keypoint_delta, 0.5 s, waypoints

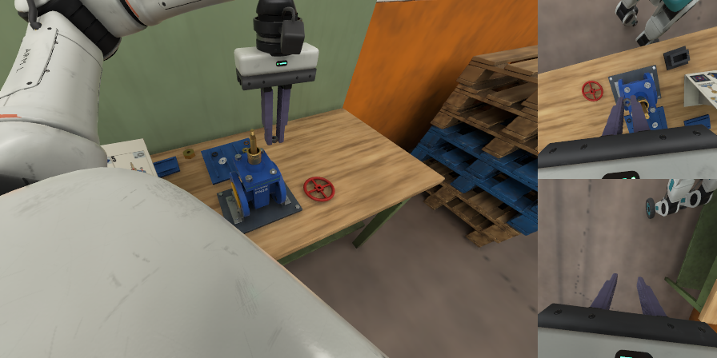R 650 203 -219, 0 100 0, -44 0 90, 45. L 12 241 339, 0 100 0, -95 0 -31, 16. Base. Head 40 49. Camera 1330, 0 75 66, 100 0 0

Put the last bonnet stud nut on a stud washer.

R500500500 L500549499507500500495500498 B500500500
